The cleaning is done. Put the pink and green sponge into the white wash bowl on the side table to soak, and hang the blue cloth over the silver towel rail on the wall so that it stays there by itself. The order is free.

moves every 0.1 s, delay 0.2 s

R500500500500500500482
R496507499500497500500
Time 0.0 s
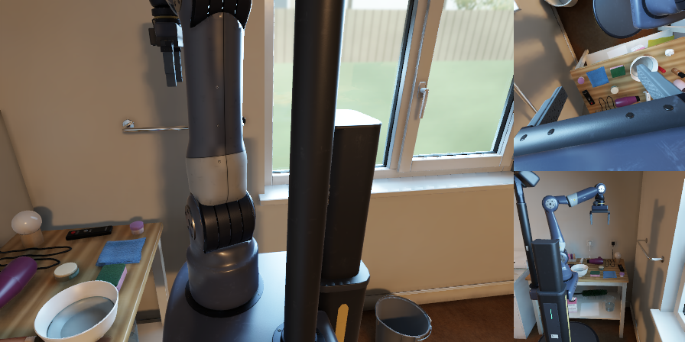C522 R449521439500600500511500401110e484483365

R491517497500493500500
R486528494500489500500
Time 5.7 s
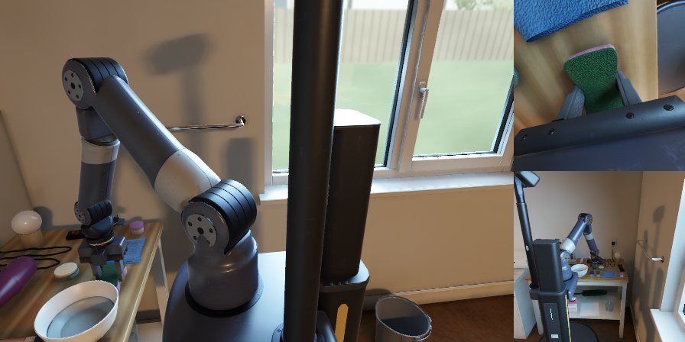C522 R393655417500600500599500512048e418516403

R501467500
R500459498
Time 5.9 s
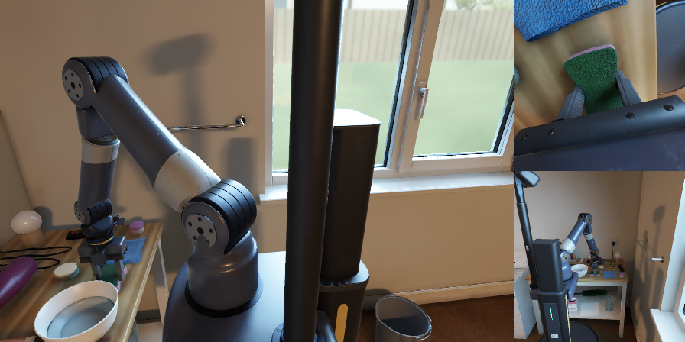C522 R393654417500600500599500512048e419515403

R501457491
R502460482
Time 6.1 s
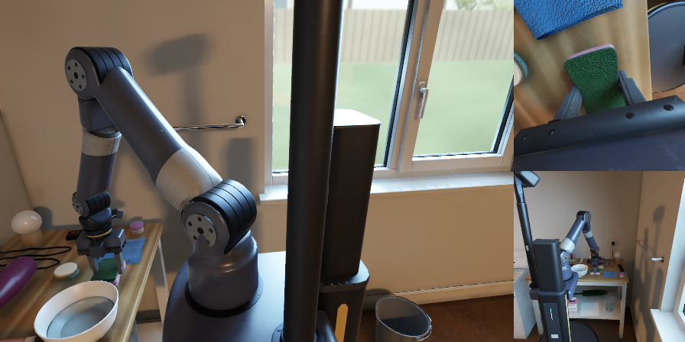C522 R393647417500600500599500512057e424510400

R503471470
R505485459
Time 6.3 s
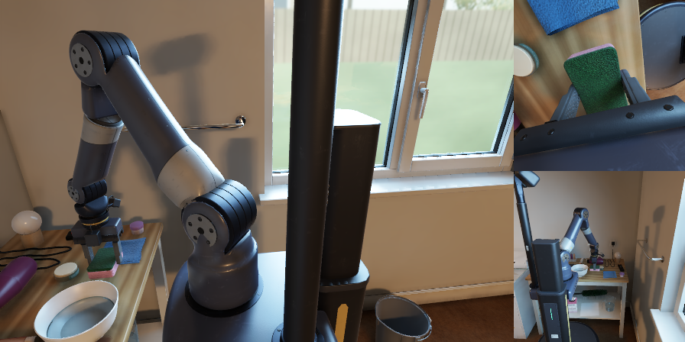C522 R393637415500600500599500512062e429504396

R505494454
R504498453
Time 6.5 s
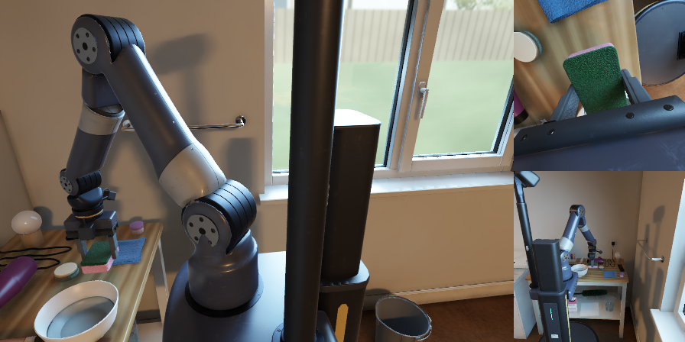C522 R393631411500600500599500512064e434499391

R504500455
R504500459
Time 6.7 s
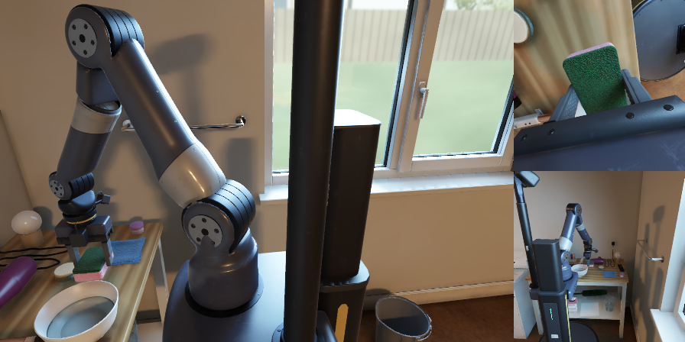C522 R395629399500600501599500512065e435497385

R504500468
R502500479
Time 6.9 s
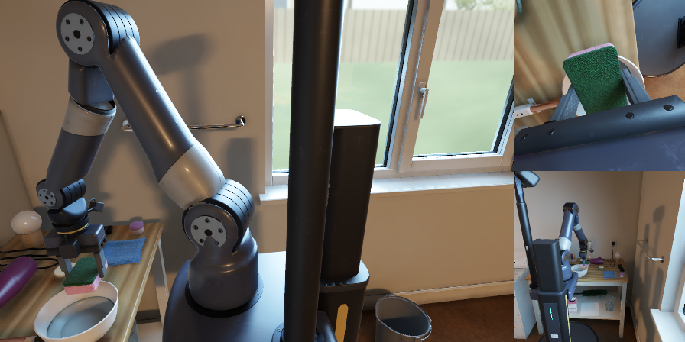C522 R395629389500600501599500512059e436496380

R501500489
hold
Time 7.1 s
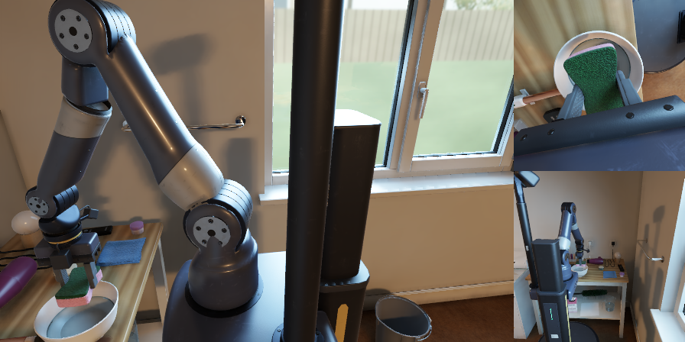C522 R396629381500600501599500512048e436495376

hold
hold
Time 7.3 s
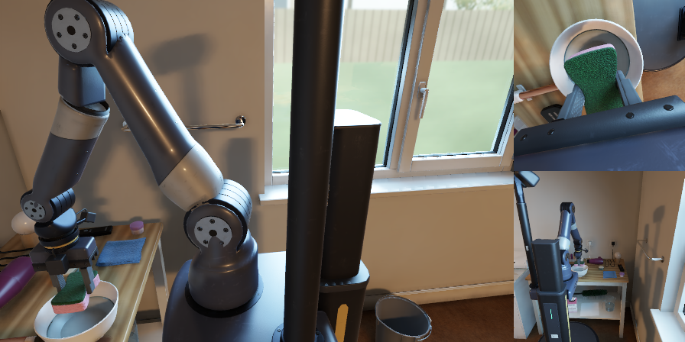C522 R397629378500600501599500512048e436495374

hold
hold
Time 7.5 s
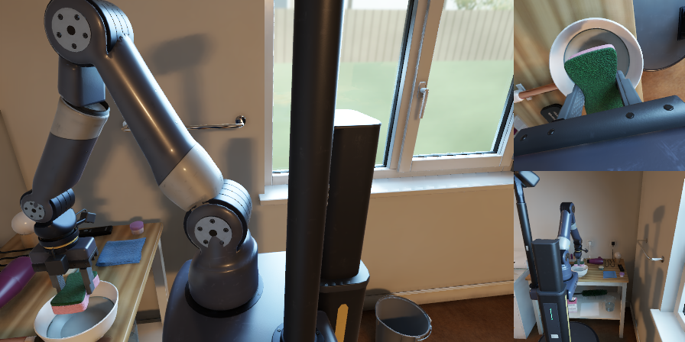C522 R397629378500600500599500512048e436495374

R500500501
hold
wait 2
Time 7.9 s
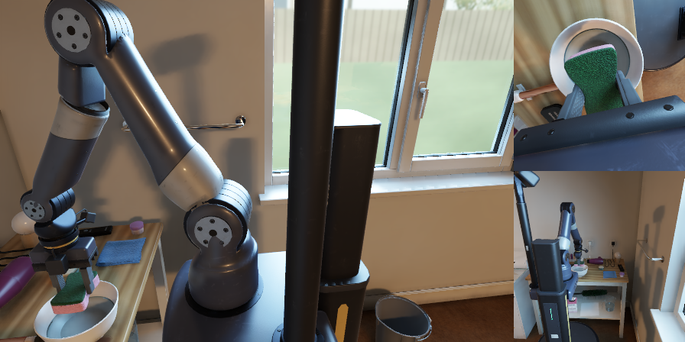C522 R396629379500600500599500512048e436495374

R500512500
R499524500
R498533501
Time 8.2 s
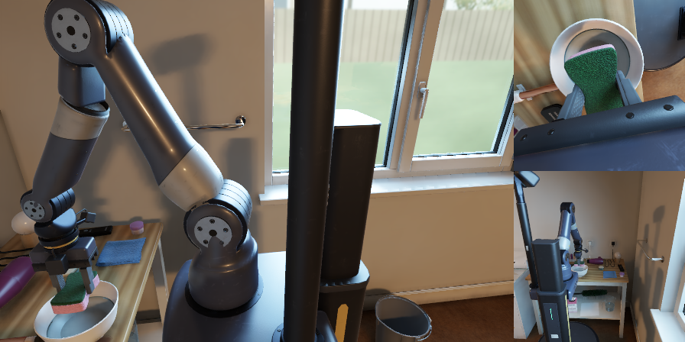C522 R396629379500600500599500512048e436495374

R498536501
R499532501
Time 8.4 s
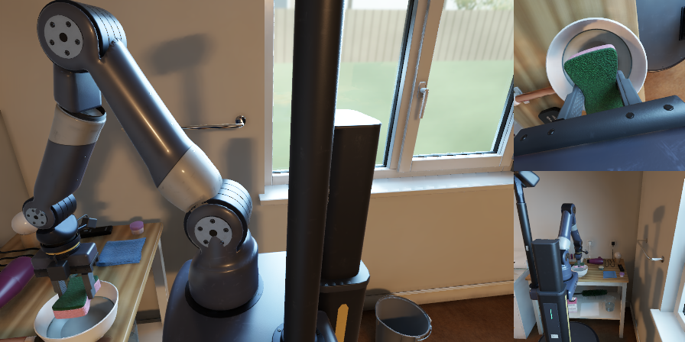C522 R396633379500600500599500512048e431498375

R499524500500500500524
R500513500
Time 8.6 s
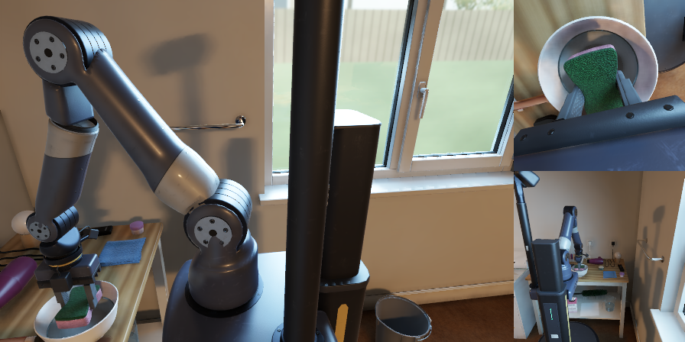C522 R396642379500600500599500512048e424504376

hold
hold
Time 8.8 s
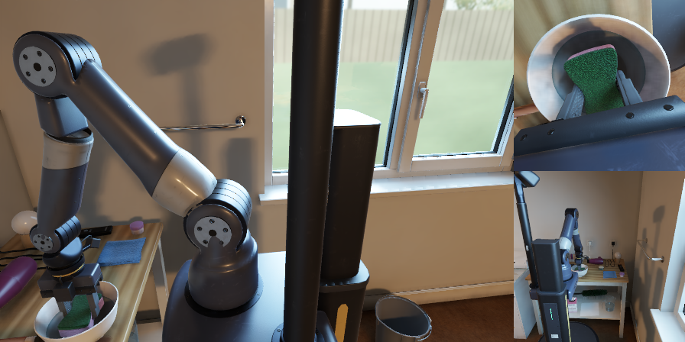C522 R395648379500600500599500512056e419508376

hold
hold
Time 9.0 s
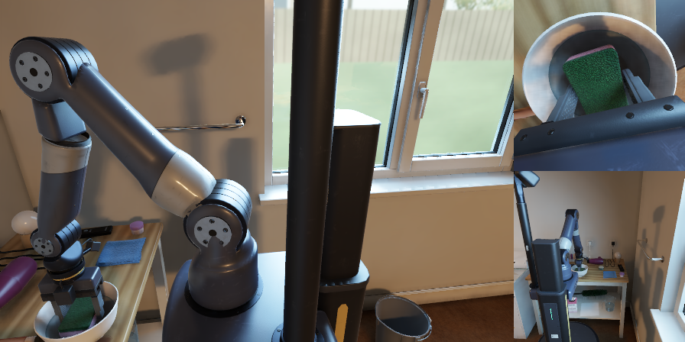C522 R395649379500600500599499512072e418509376

hold
hold
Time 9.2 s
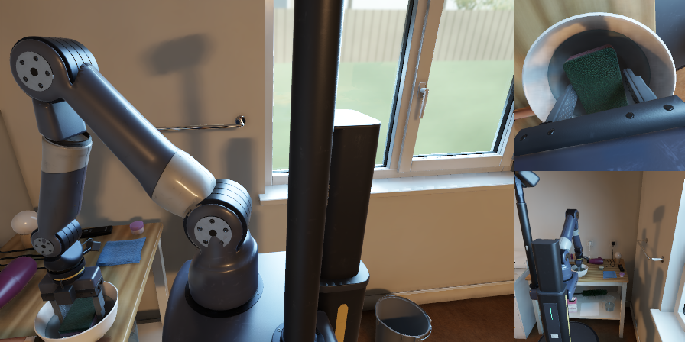C522 R395649379500600500599500512072e418509376

hold
hold
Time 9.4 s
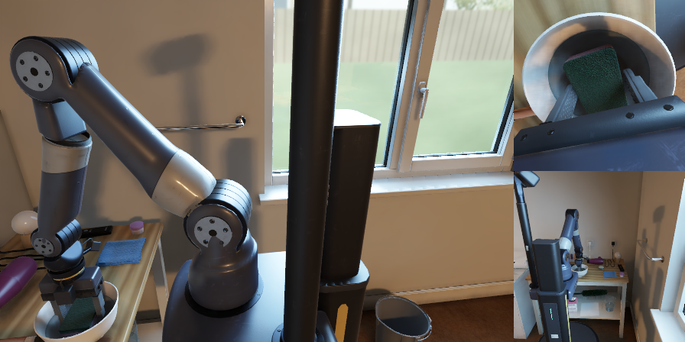C522 R395649379500600500599500512072e418509376

hold
R500488500
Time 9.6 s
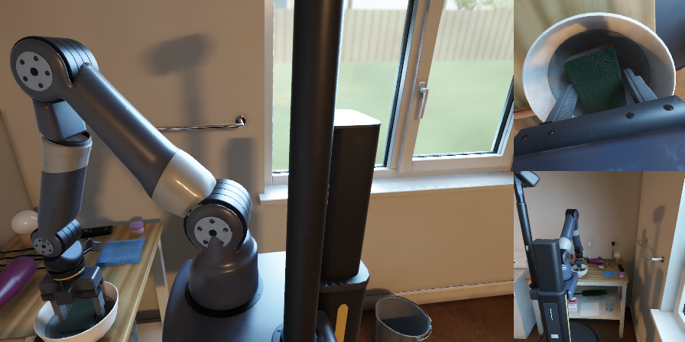C522 R395649379500600500599500512072e418509376

R500475501500501500495
R501463505500503500500
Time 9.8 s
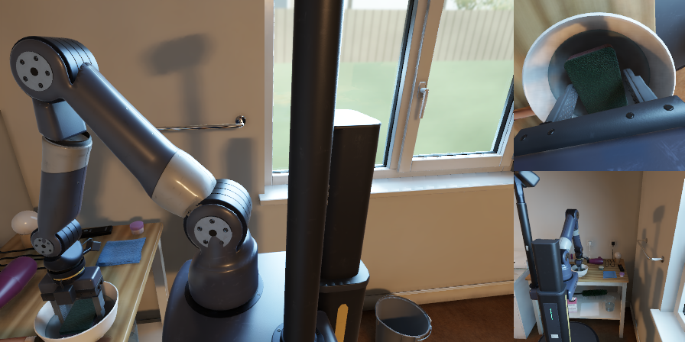C522 R395649379500600500599500512072e418509376

R502458512500505500500
R503468524500511499500
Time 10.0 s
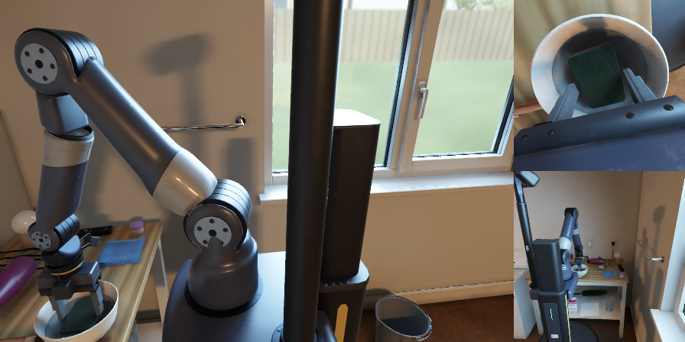C522 R395644379500600500599500512067e422505376

R504483534499516499500
R503494539499518499500
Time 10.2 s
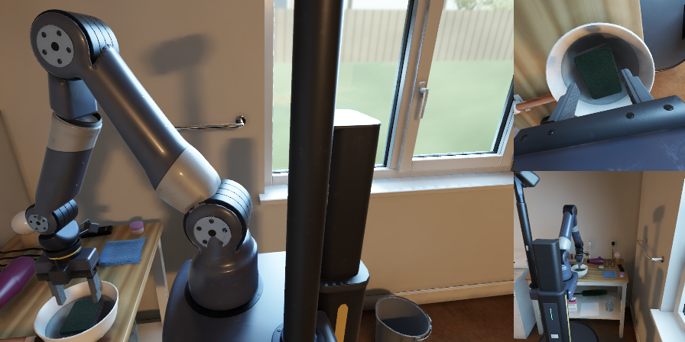C522 R395634381500600500600500508067e430499376

R503498539500518499500
R504500539500518498500
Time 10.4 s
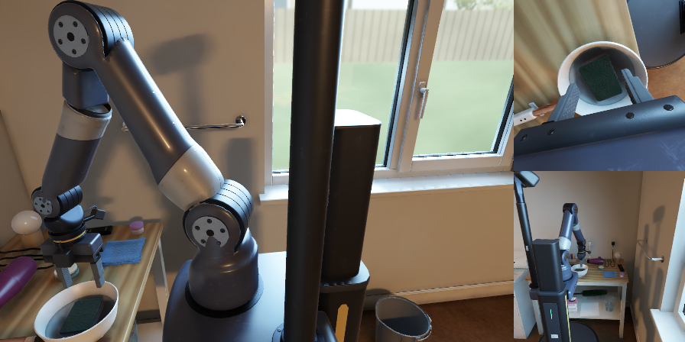C522 R396630388501600499600499496067e434497380

R503500539500518498500
R503501540500518498500
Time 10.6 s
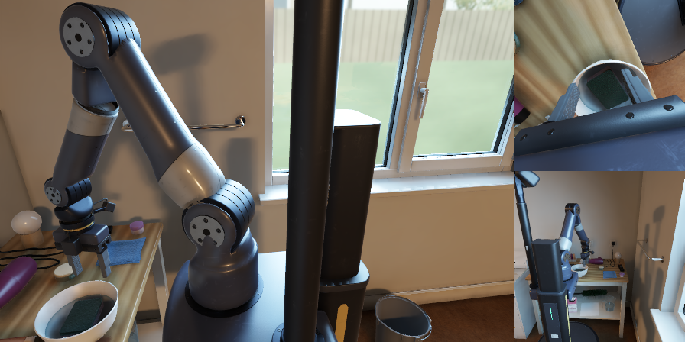C522 R397630397502600499598498482067e435497385

R504502542501518499500
R504506546501516499500
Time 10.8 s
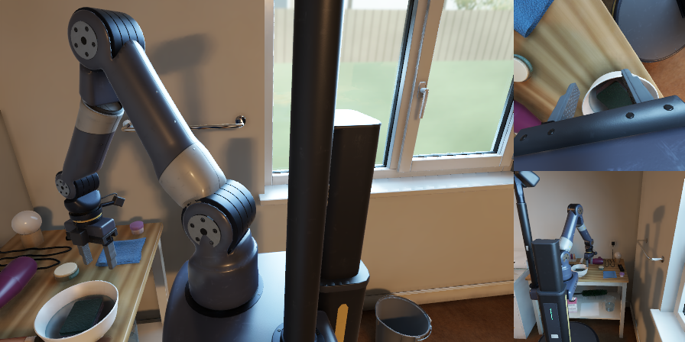C522 R397630406503600498595496468067e435498390

R504510549500513499500
R504514548500509499500
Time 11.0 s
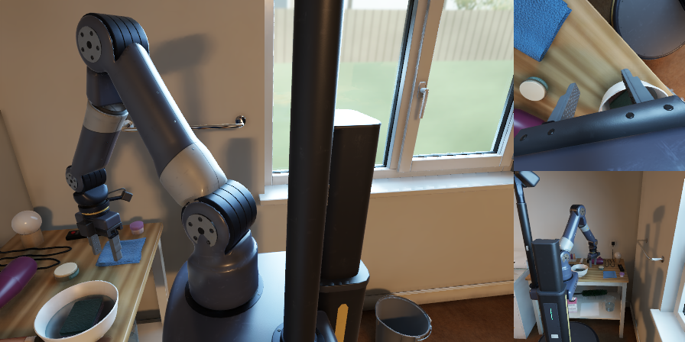C522 R398631415504600498590496456067e435499395

R504516544501505500500
R503514534
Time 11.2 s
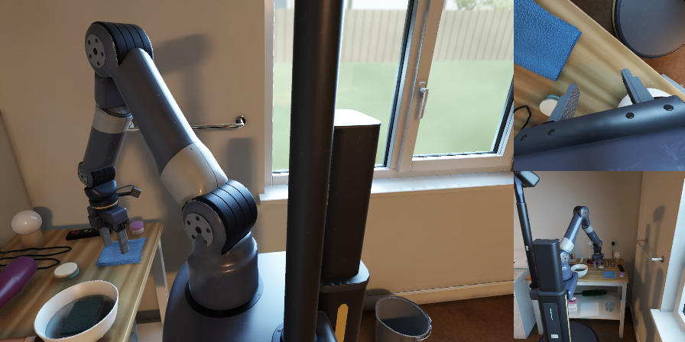C522 R399633426504600497584495447067e434503402

R502510523
R501506511500500500500
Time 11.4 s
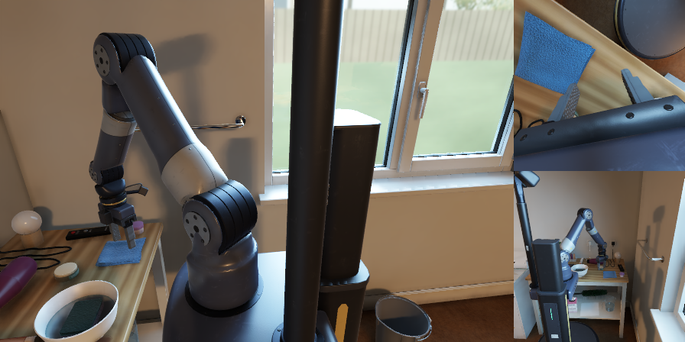C522 R400636436504600497582495443067e433507408

hold
hold
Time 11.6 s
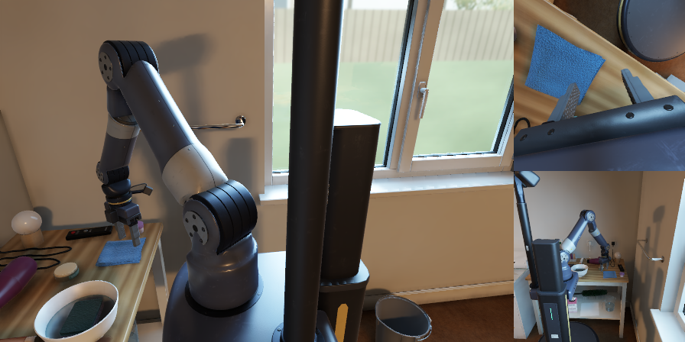C522 R400639441504600497582495443067e433509412

hold
R501499500
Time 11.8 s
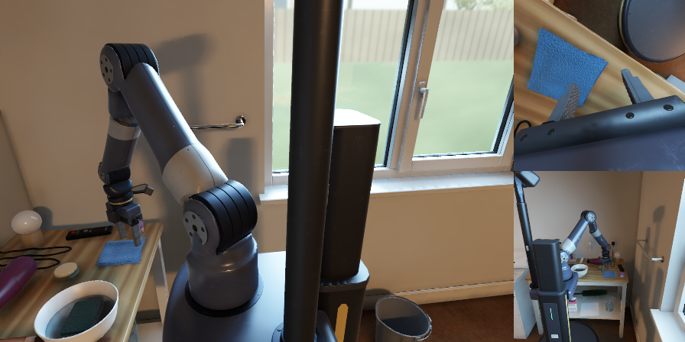C522 R400640442504600497582494443067e432510413

hold
R501499499
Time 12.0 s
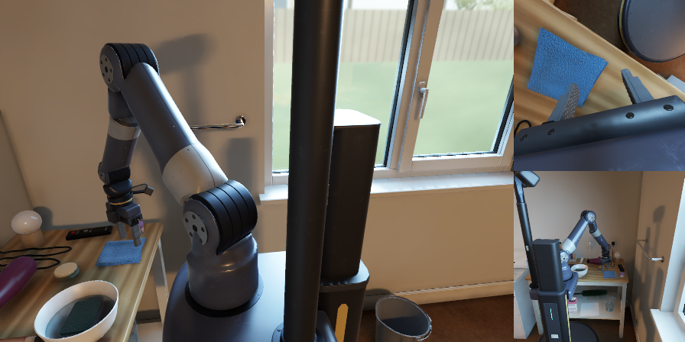C522 R400640442504600497582495443067e432510413

hold
hold
